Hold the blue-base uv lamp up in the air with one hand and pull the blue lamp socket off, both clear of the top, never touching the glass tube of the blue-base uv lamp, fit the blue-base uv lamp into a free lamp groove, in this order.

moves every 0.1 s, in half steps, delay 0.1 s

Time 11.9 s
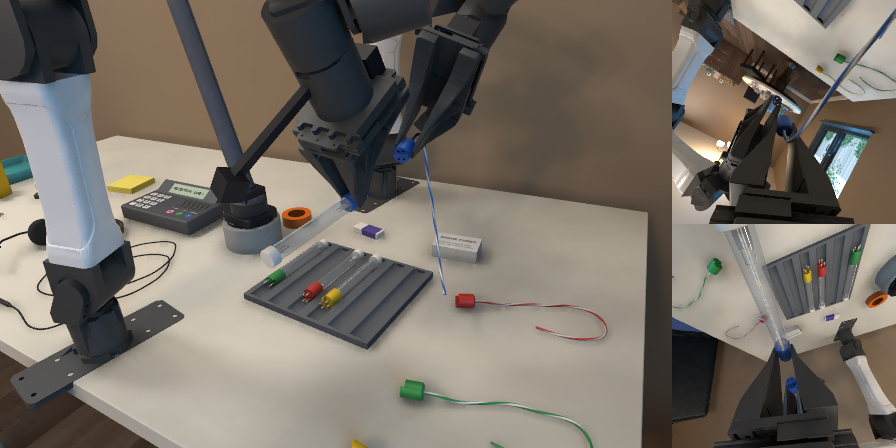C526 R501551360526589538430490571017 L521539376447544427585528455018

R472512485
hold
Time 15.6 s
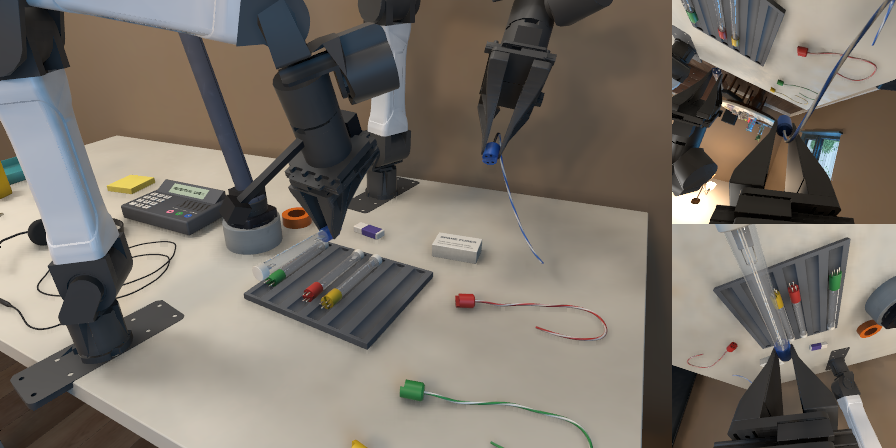C526 R497570387523592533424495565017 L553551396464567435591512461018

R487566590494492499500 L578594545514498480500
R487570592494492499500 L561616537514498484500
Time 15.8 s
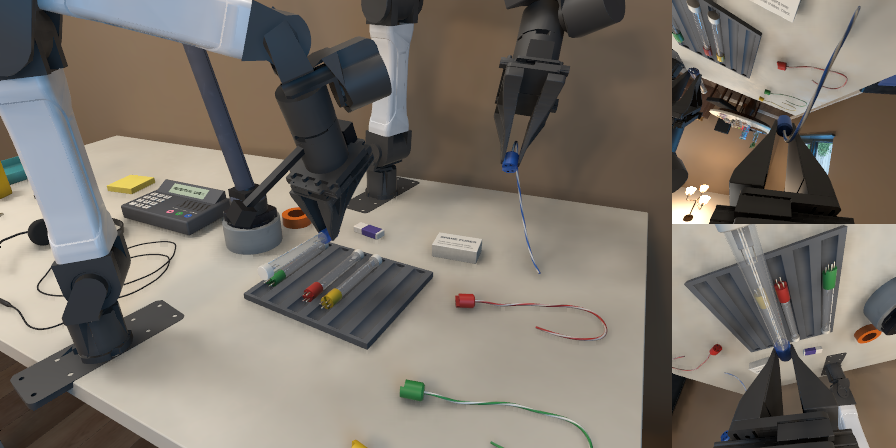C526 R496575395523592533423497563017 L560558399469571437592506462018

R487570590494492501500 L548630528512498486500
R490560578494492501500 L540634527512498486500
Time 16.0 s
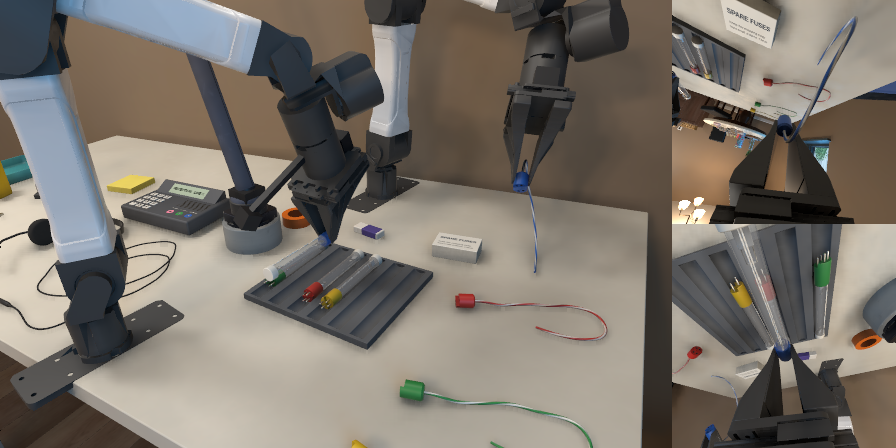C526 R495580403523592532421498561017 L565568402473574439593504463018

R492550562494494501500 L537628526510498487500
R493534539496496500500 L531612520509498491500
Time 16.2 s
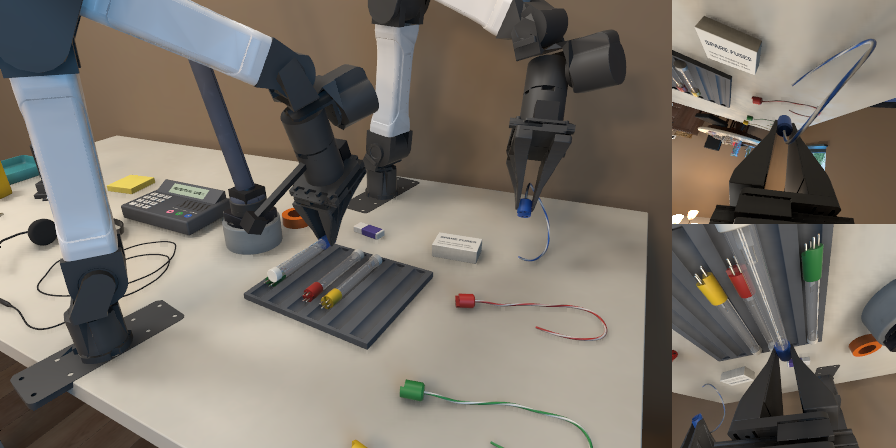C526 R495584408522592531420499560017 L568579403476577441593501463018

L522592515507498493500
L514572512
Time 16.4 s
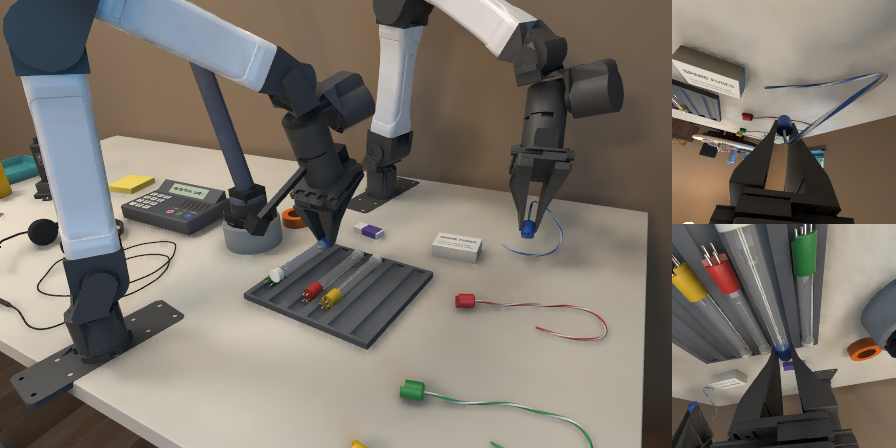C526 R495585411522592531419499559017 L570586404478579442593500464018

L507556509502500500510
L505538507502500500504
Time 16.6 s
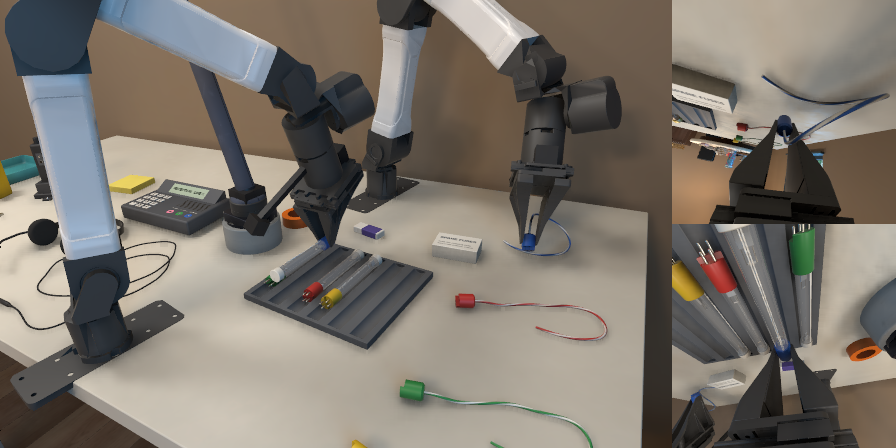C526 R495585411522592531419499559017 L570590405478579443593499464018

L501524506502500500510
hold
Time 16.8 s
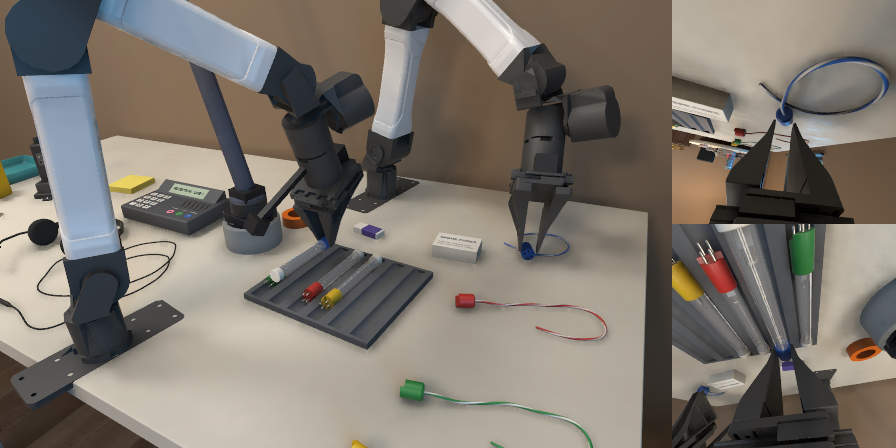C526 R495585411522592531419499559017 L571592405479579443593499464026

hold
hold
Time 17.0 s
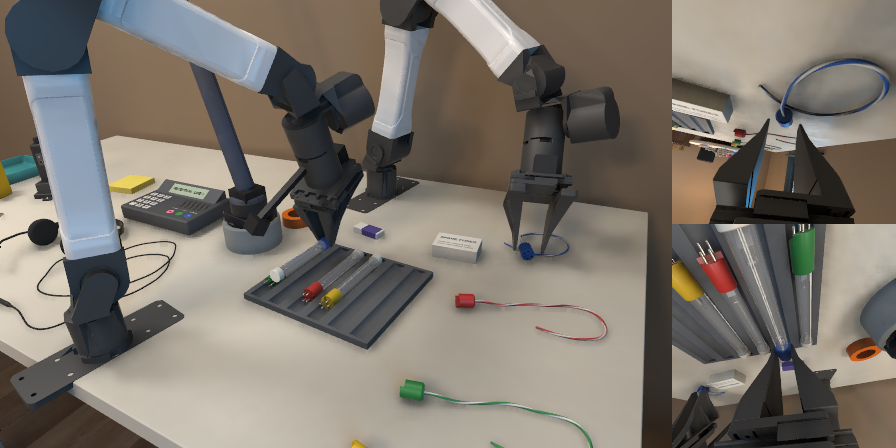C526 R495585411522592531419499559017 L571592405479579443593499464036

hold
hold
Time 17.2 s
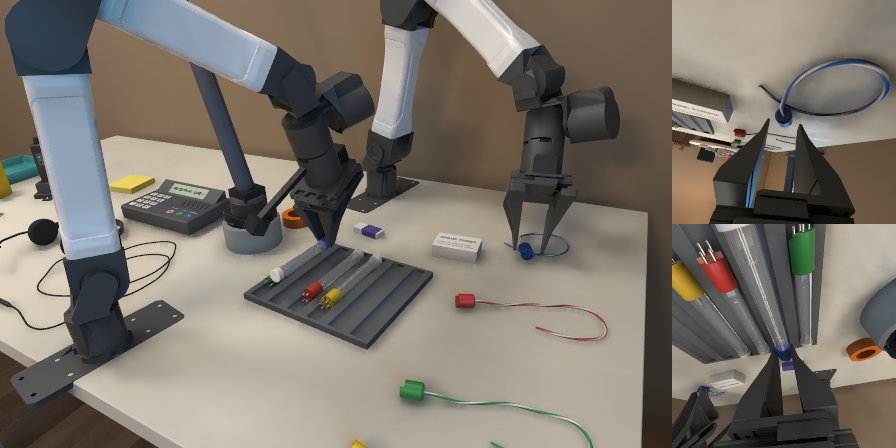C526 R495585411522592531419499559017 L571592405479579443593499464036

hold
hold
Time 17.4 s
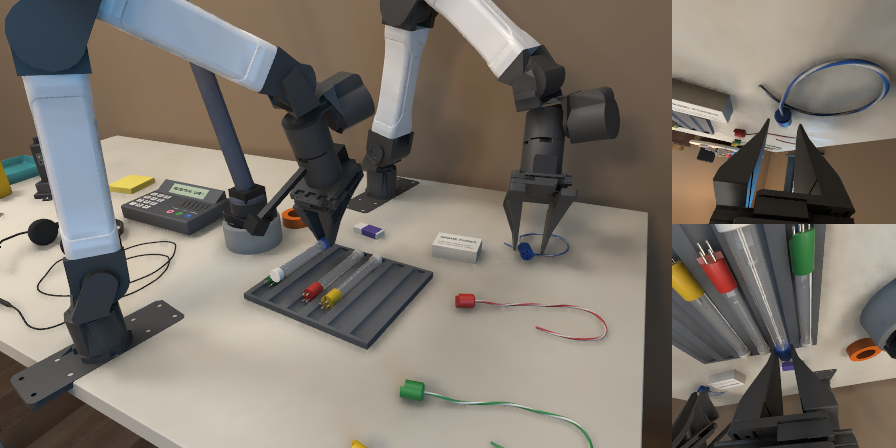C526 R495585411522592531419499559017 L571592405479579443593499464036

hold
hold
